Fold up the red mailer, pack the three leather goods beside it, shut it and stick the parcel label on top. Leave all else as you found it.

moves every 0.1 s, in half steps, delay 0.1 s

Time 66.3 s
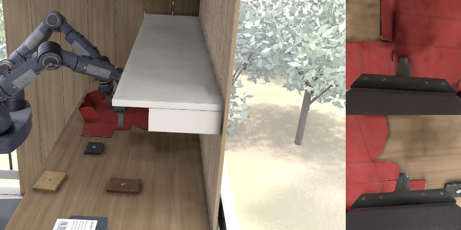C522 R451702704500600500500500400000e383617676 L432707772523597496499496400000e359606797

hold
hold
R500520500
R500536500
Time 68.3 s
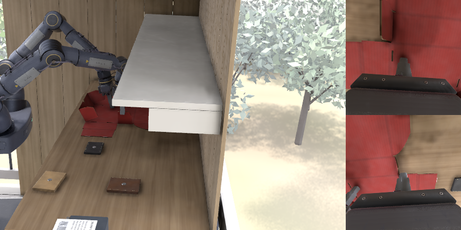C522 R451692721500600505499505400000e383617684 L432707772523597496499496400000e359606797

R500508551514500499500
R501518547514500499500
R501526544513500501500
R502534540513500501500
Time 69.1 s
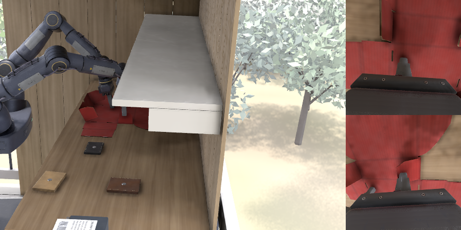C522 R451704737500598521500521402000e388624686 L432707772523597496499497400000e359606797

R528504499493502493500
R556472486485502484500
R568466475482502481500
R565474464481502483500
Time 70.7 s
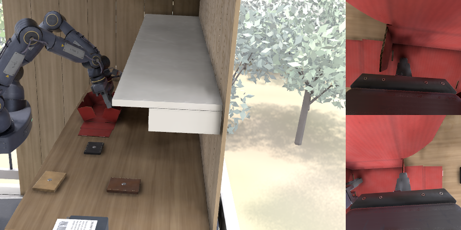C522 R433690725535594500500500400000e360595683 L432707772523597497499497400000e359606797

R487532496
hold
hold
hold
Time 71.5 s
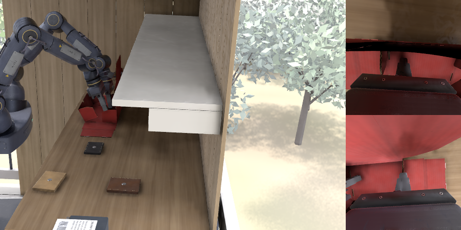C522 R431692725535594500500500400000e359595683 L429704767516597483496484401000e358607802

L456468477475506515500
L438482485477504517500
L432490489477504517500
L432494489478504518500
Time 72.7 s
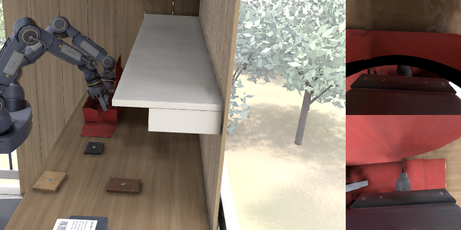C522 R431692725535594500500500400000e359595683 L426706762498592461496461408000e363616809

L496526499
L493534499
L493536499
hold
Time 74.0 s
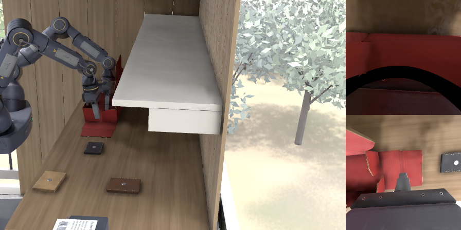C522 R424695697513599500499500400000e359595666 L427707762499593462496462407000e363616808

R494554430501500520500e531526469
R495564446501500514500
R497550470499500507500
R501526493
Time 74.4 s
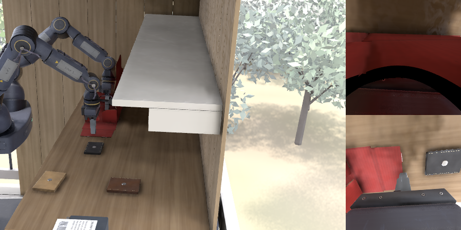C522 R423707683500600500499500400000e365601661 L427707762499593462496462407000e363616809

R501508511
R501502520
R501496517
R501488517
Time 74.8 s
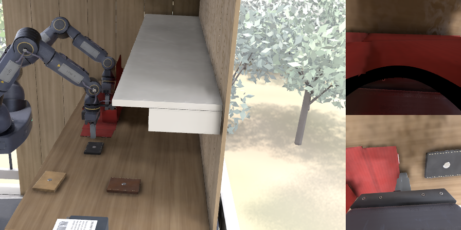C522 R423708683500600499498499400000e366601663 L427707762499593463496463407000e363616808

R499478518 L493532496
R500470521
R500464530
R500460535
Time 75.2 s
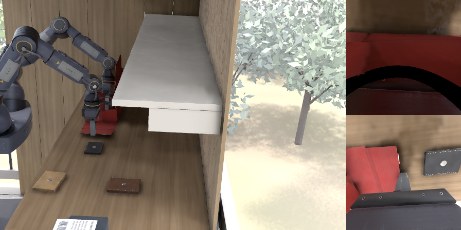C522 R423703684500600498498498400000e363599663 L427707762499593463496463407000e363616808

R501460547
R501462558506500500540
R502472566506500500540
R501484568503500500540
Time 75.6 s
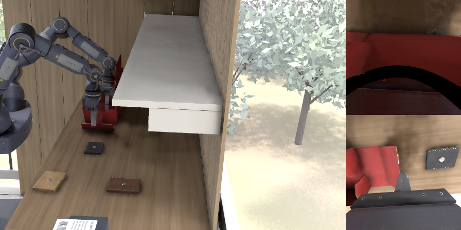C522 R423693692500600499498499400000e361597665 L427707762499593463496463407000e363616808

R503498556503498500540
R502512540503498500540
R503526527501500499540
R502532521500500500531
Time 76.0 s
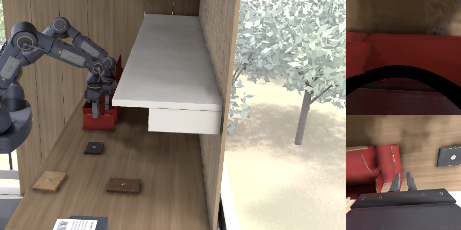C522 R423691702500600500499500400032e363597669 L427707762499593463496463407000e363616808

R502538518503500500500
R502540518506502500500
R501544514506502500500
R502550510503502500500
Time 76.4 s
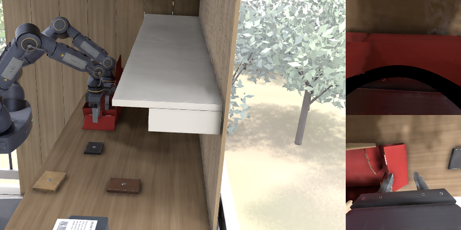C522 R423698707500600504499504400056e366600670 L427707762499593463496463407000e363616808

R501544514506500500500
R500538508506500500500
R500524503
hold
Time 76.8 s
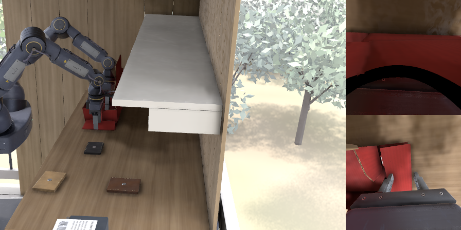C522 R423706709500600509499509400056e370602671 L427707762499593463496463407000e363616808

hold
hold
R499508510
R498508520500500500500
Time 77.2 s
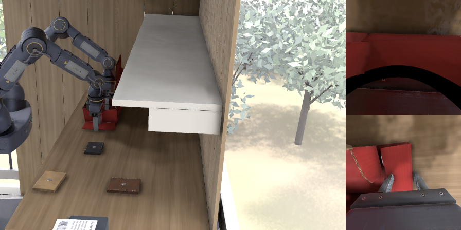C522 R423707709500600509499509400056e370603671 L427707762499593463496463407000e363616808

R499498518513500501500
R501488514527500500500
R501482511535500500500
R499480510538500500500
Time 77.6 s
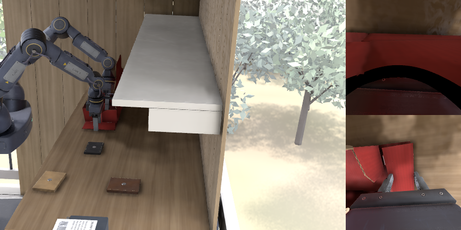C522 R423706710500598520498520402057e369603664 L427707762499593463496463407000e363616808

R499480510540498498500
R499482510540498498500
R501480511538500500500
R501480514535500500500
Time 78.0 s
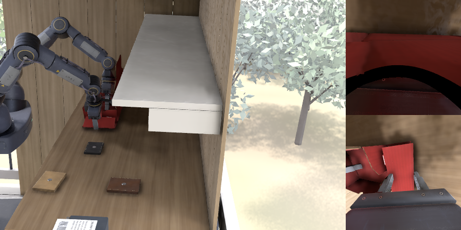C522 R423702710501589546499546411057e367606651 L427707762499593463496463407000e363616808

R500470521535500500500
R500460530533500500500
R500458535518504495500
R501462544499510489495
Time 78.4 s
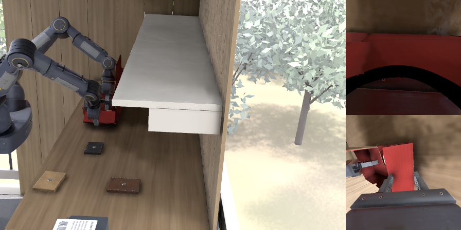C522 R423695714501576565499565424056e365607644 L427707762499593463496463407000e363616808

R500472551487512485500
R498482552478510486494
R500492551474508487500
R500498548474508487496
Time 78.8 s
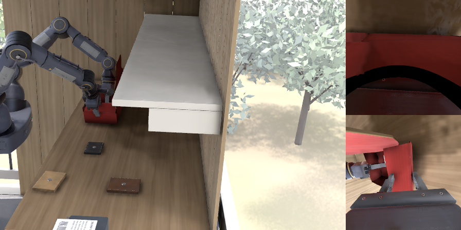C522 R423690724514583555499555417050e361599656 L427707762499593463496463407000e363616808

R499500531484504494500
R499500516494502497500
hold
hold
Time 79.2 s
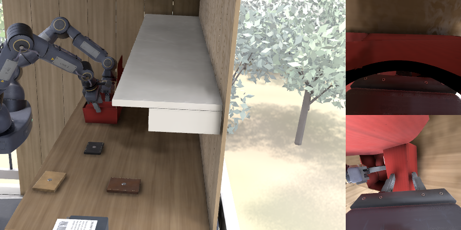C522 R423690728520587545498546411047e360597662 L427707762499593463495463407000e363616808

R502506507490500496493
R505514507477502490500
R509516511472504486500
R510520509472506486493
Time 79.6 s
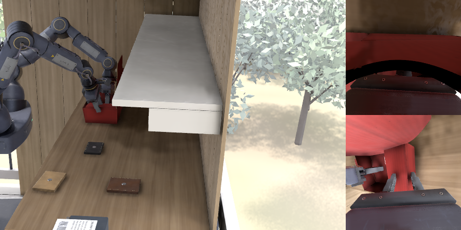C522 R423691727524591533499534406041e358594670 L427707762499593463495463407000e363616808

R513524506475504483500
R516526509478502480497
R516528506476502479500
R516530506476502479493
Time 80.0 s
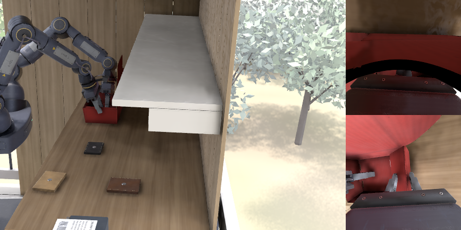C522 R426694727537592512499514401033e355592685 L427707762499593463495463407000e363616808

R517532502481502483500e498510568
R524542500487500488493e513518555
R527550494e522522541
R531558490497500497500e529526537
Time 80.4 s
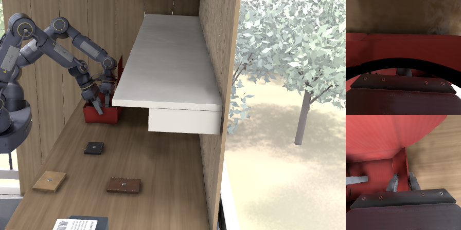C522 R427696726547588500499501400029e353592693 L427707762500593463495463407000e364616808

R532562489
R504504501500500500504 L506506500500500500500
R503500500
hold
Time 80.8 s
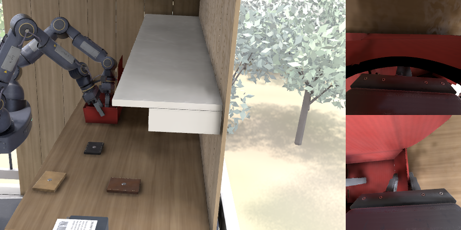C522 R428697727547588502499503400029e353593693 L428706763500593464495464407000e363615808

R500504500497500500504
R499500501497500500500 L497508500
hold
R499502501500500500504
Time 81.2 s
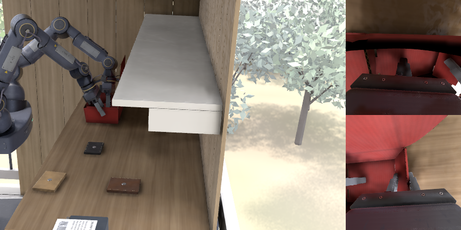C522 R429697726547588501499502400028e353593693 L428707763500593464495464407000e363615808

hold
R499502501500500500504
hold
R499502501500498500504
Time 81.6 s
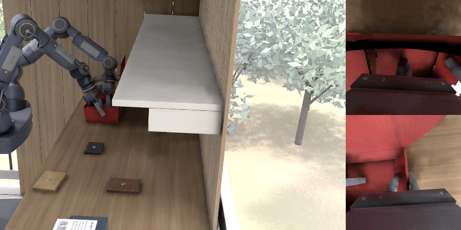C522 R429697726547588501499502400026e353593693 L428707763501593464495464407000e363615808

hold
R497502503500500500504
hold
R499502504500498500504
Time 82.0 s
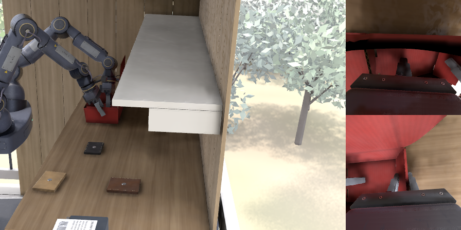C522 R429697726547588501499502400024e353593693 L428707763501593464495464407000e363615808

hold
R499500504500500500504
L497508497
R499500504500498500504
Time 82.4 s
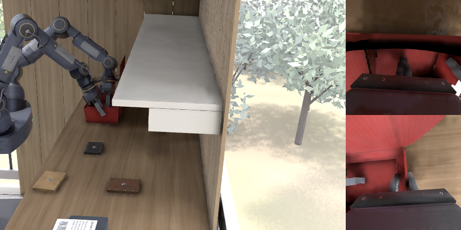C522 R429697726547588501499502400022e353593693 L428707763501593464495464407000e363615808

R499502504
R497502506500498500504
hold
R497500506500500500504
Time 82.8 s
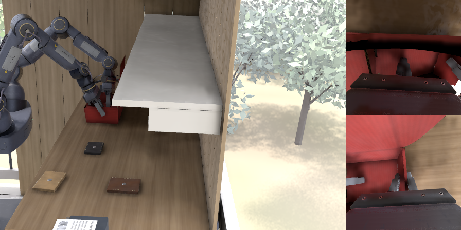C522 R429698726547588501499501400019e353593693 L428707763501593464495464407000e363615808

L496514496494498503500
R499500507500498500504 L494522495493498505500
L493530493493496505500
R499500507503498500504 L493538493492496506500
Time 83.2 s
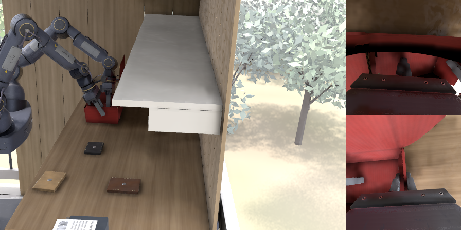C522 R429698725547588500499500400016e354593694 L428707763501593463496463407000e363616808

L491538492
R499500510501498499504 L491538492490498505500
hold
R499500510503498500504
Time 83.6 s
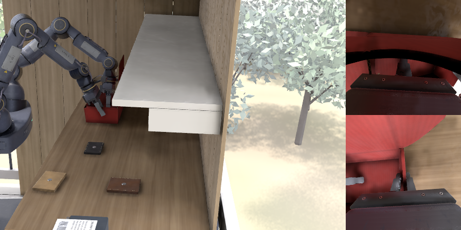C522 R429698725547588500499501400014e354593693 L428707763500593462498462407000e363616808

hold
R499500513501498501504
hold
R499500513503498500504
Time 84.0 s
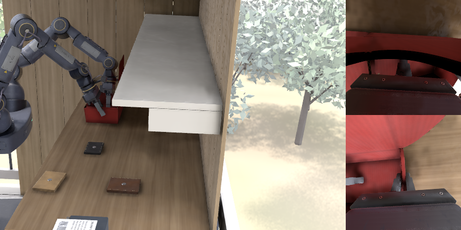C522 R429698725547588500499501400012e354593693 L428707763500593463498463407000e363616808

hold
hold
R499500513503498500504
hold
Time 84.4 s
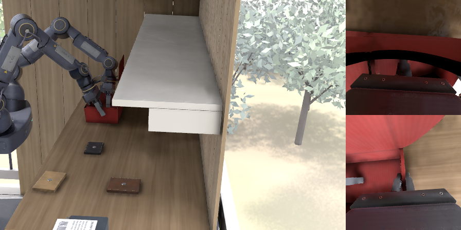C522 R429698725547588500499501400010e354593693 L428707763500593463498463407000e363616808

hold
R498500514503498500504
hold
R499500516
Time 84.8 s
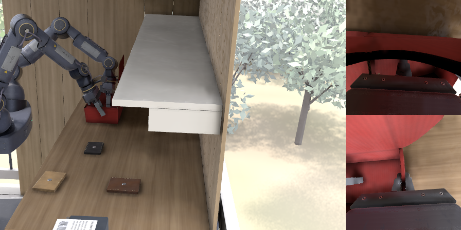C522 R429698725547588500499501400009e354593693 L428707763500593463498463407000e363616808

hold
hold
R499500516503498500504
hold
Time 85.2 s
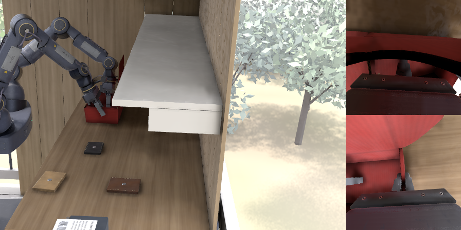C522 R429698725547588500499501400009e354593693 L428707763500593463498463407000e363616808

hold
hold
R499500513500498500510
R499500513500498500509
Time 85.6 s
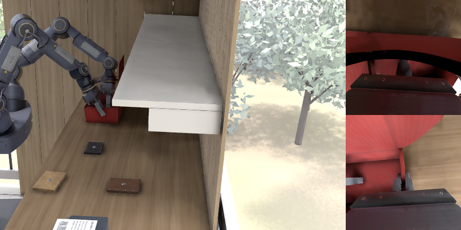C522 R429698725547588500499500400008e353593694 L428707763500593463498463407000e363616808

R499500510500500500500
hold
R505508510500500500500
R510520501
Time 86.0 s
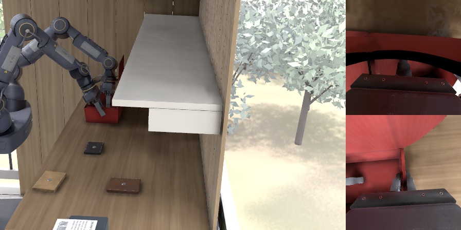C522 R428698726547588499499500400018e354593695 L428707763501593462498462407000e363616808

R513526501500500500497
R513528501
R514530502
R514528502
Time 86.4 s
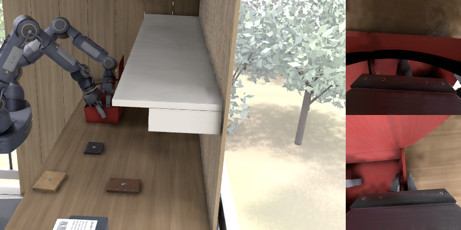C522 R430701725547588499499499400017e356595697 L428707763501593462498462407000e363616808

R511522502
hold
hold
hold
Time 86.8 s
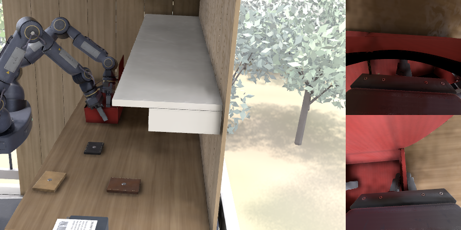C522 R432704725547588499499499400017e358596698 L428707763501593462498462407000e363616808

hold
R504508501500500500493
R506510500
R507510498
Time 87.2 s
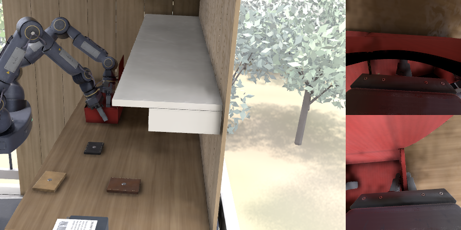C522 R432704725547588499499499400016e358597698 L428707763501593462498462407000e363616808

R506510497500500500504
R507514501500500497504
R506520503
R504524501498500496500
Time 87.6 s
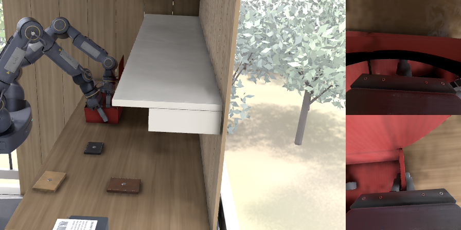C522 R432705725547588499499500400011e358597698 L428707763501593462498462407000e364616808

R504528501500500494500
R503528503501500496504
hold
R503528503498498496504
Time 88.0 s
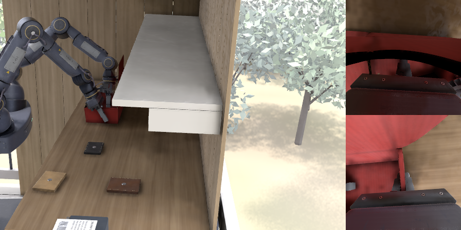C522 R432705724548588499498500400009e358597699 L428707763501593462498462407000e364616808

hold
hold
hold
R503532503500500494508
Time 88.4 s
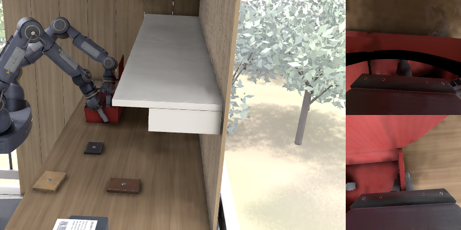C522 R432705724548588499499500400009e358597699 L428707763501593462498462407000e364616808

R503536503
R503540503
R503542503498500493508
hold
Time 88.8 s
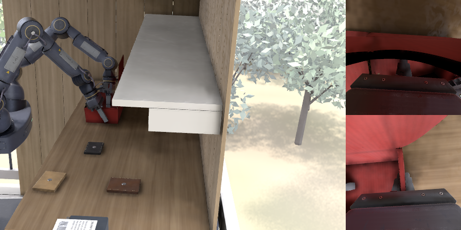C522 R432705724548588499499500400009e358597699 L428707763501593462498462407000e364616808

R503538503500500492500
hold
hold
hold
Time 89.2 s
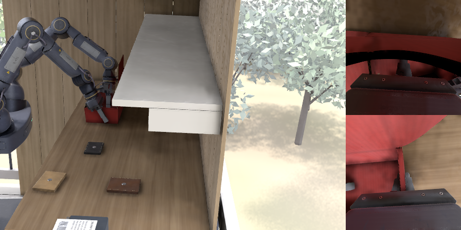C522 R432706724548588499499500400009e358597699 L428707763501593462498462407000e364616808

hold
R503532503500500494504
R504526504
R504518504500498497500
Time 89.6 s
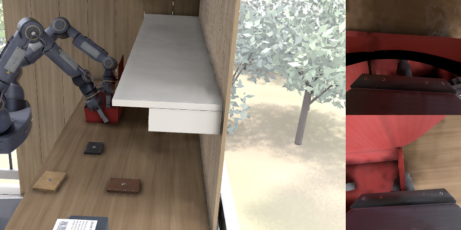C522 R432706724548588499498500400009e358597699 L428707763501593462498462407000e363616808

R504512504499498499500
hold
R504510504500500497500
hold
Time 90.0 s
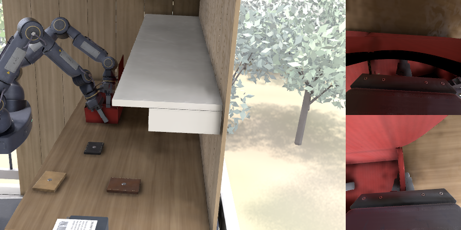C522 R432706724547588499499500400009e359597698 L428707763501593462498462407000e363616809

R506510503500500497500
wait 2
R504518504500500494508
R504526504500500492500
R504534504498500490500
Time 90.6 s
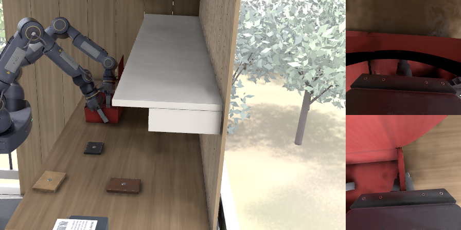C522 R432706724547588499499500400009e359597699 L428707763501593462498462407000e363616809

R503540503499500489500
R503540503
hold
hold
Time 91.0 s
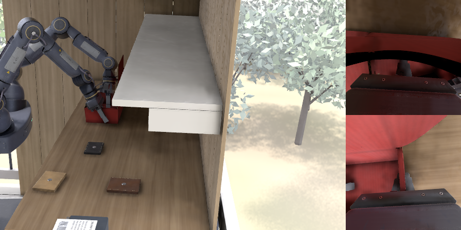C522 R432706724548588499498500400009e359597699 L428707763501593462498462407000e364616809

R503540503
R503540503498500490504
R503536503500500492500
R503526503500500494500
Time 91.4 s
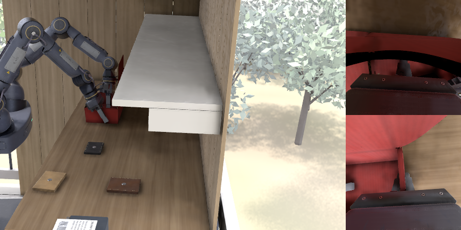C522 R432706724548588499498500400009e359597699 L428707763501593462498462407000e363616809

R504518504500500497500
R504508504500498500500
R506504503
hold
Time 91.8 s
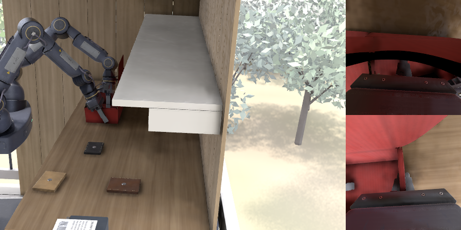C522 R432706724547588499499499400009e359597698 L428707763501592462498462408000e363616809

hold
hold
R504504504500500497500
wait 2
R504514504500500494508
R504524504500500492500
R504534504499500489500
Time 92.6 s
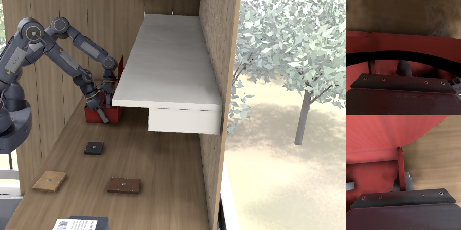C522 R432706724546589499499499400009e359597698 L428707763501592462498462408000e363616809

R503542503499500486500
hold
R503544503499500489508
hold
